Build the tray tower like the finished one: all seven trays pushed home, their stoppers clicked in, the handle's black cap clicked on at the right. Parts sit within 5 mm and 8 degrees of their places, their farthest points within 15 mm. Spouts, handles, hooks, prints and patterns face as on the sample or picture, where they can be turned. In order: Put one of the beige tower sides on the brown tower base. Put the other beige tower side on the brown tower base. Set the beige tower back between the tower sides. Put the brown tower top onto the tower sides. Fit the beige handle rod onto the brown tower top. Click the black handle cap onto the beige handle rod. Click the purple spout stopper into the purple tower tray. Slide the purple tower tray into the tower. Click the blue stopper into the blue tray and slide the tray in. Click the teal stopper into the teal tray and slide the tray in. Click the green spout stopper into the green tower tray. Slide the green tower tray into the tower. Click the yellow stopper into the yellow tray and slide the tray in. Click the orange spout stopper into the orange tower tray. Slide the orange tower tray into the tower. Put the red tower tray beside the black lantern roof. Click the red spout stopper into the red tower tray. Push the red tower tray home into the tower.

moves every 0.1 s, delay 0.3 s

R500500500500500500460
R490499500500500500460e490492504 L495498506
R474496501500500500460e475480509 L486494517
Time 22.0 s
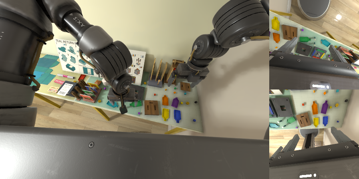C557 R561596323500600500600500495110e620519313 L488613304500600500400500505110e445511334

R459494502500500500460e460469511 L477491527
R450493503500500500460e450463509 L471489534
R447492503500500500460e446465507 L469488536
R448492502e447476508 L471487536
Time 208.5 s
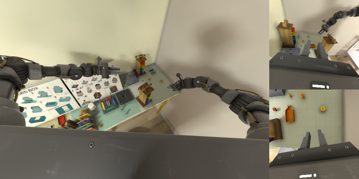C557 R583677377465583544578500563026e630594294 L474622374594528522523500403024e376563318

B517500527
R498500502 L498501502 B528501545
L496503505 B536502556
R496502505 B539502560
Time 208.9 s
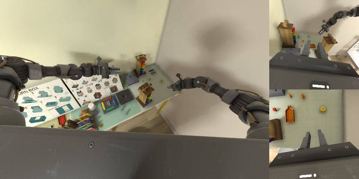C557 R583676377465583544578500562026e629594298 L474621375594528522523500403024e374564319

L497502502 B536502554
B530501546
B520501530
R503498495 L503497495 B508500512
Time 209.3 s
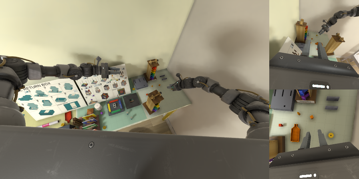C557 R583677376465583544578500562026e629594297 L474622374594528522523499403024e374563316

R503498496 L504498497
hold
R501499499
hold
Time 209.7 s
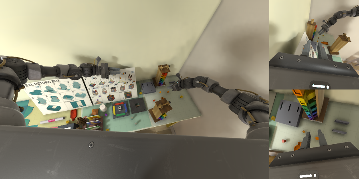C557 R583677376465583544578500562026e630594293 L474622374594528522523499403024e377563317

hold
hold
hold
hold
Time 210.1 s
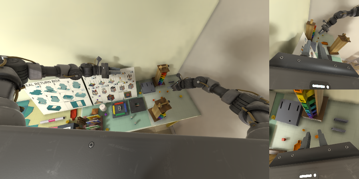C557 R583677377465583544578500562026e630594294 L474622374594528522523500403024e376564318

hold
R500501500500499499500
R500503500501492494500
R501505499501483488500
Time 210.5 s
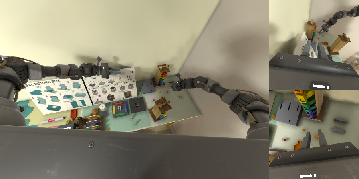C557 R583677377465583544578500562026e630594294 L474622374594528522523500403024e376564318

R501506498501477484500
R501507498501473482500
R501507499501471482500
R502506499500471482500
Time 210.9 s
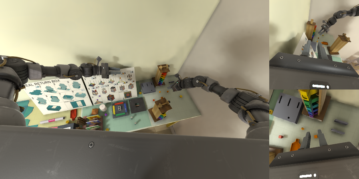C557 R583678376467585541570493571026e629593296 L474622374594528522523500403024e376564318

R501506498499470483500
R501505498498470485500
R502505499497470486500
R502505499497469486500
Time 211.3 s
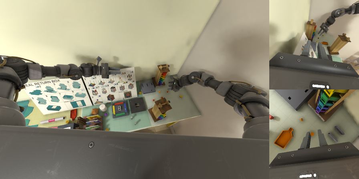C557 R584681375477593528525477594026e622587307 L474622374594528522523500403024e376564318

R501506499496468487500
R501506498495469489500
R501507498494468490500
R502507498494469490500
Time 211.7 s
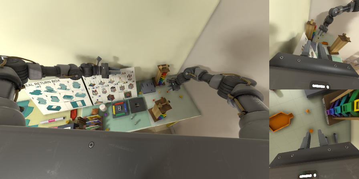C557 R585684375487598516477481595026e612584315 L474622374594528522523500403024e376564318

R501506499494472492500
R501505498495477494500
R501504499497487497500
hold
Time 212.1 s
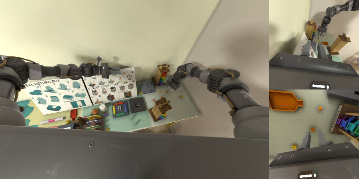C557 R585686374495600505439493579026e602582321 L474622374594528522523500403024e376564318

hold
hold
hold
R500509499
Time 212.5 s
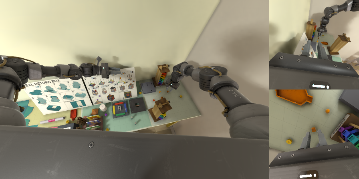C557 R586688374500600500423500564026e594583324 L475622374594528522523500403024e376564318

R500518499500499500500
R499519499
R500513500
R500508499
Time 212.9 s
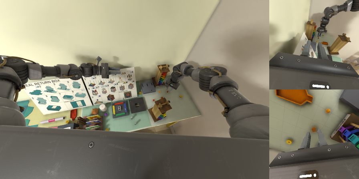C557 R586691374500600500423500564026e591586324 L474622374594528522523500403024e376564318

hold
hold
R500499500500500499474
hold
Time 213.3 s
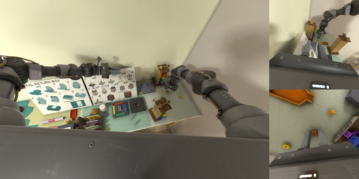C557 R586696373500600500423500563026e587589323 L475622374594528522523500403024e376564318

R500500501500500500500
hold
hold
R500500499
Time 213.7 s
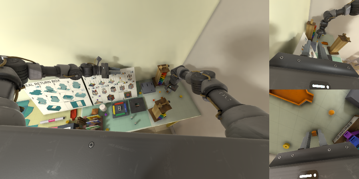C557 R585695373501600500423501563025e586589323 L474622374594528522523500403024e376564318

hold
hold
hold
R497491497500497500500
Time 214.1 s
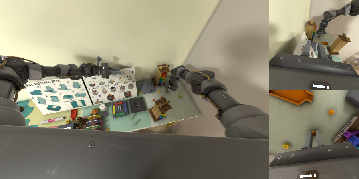C557 R586695374500600500423500563014e586589323 L474622374594528522523500403024e376564318

R493483493500491500500
R488485488500481500500e527477502
R483493482500471500500e517483503
R481498481499466500500
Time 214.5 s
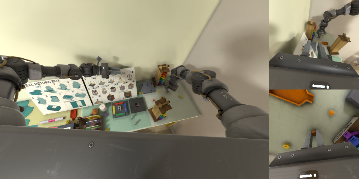C557 R585693373501600500421501561014e593585323 L475622374594528522523500403024e377564318

R481499482499465501500
R482499483500466501500
R482499483500466500500
R483500482500470500500
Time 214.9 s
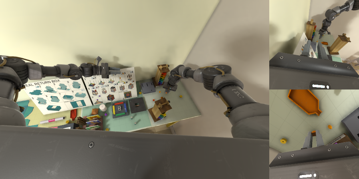C557 R579690367501600500404501529014e597580324 L474622374594528522523500403024e376564318

R484499484500476500500e501499500
R490499490499486500500e502502498
hold
hold
